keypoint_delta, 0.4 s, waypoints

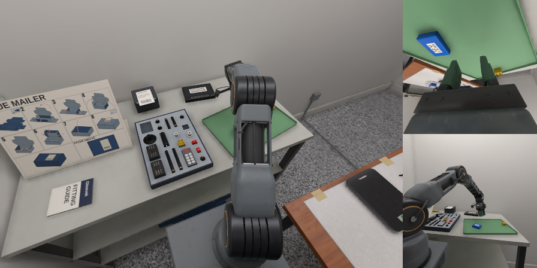R 192 583 649, 30 95 -12, 8 10 99, 41. Base. Head -21 50. Camera 672, 0 77 64, 100 0 0

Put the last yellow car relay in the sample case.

R635501533530505554480494548 B500500500
